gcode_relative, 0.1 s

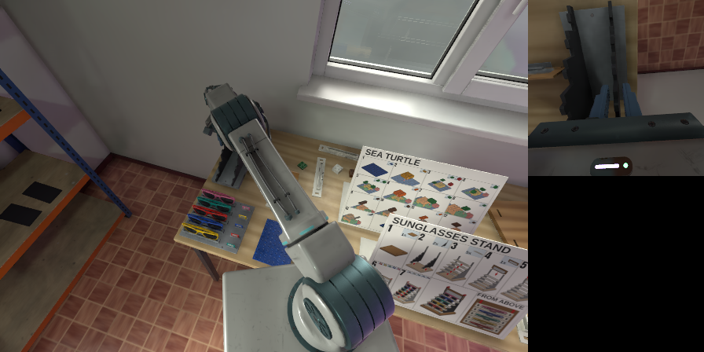R 711 213 119, 0 0 -100, 42 91 0, 20. Base. Head -7 54. Camera -4 142 874, 58 -7 -81, -12 -99 0

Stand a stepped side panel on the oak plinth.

G4 P0
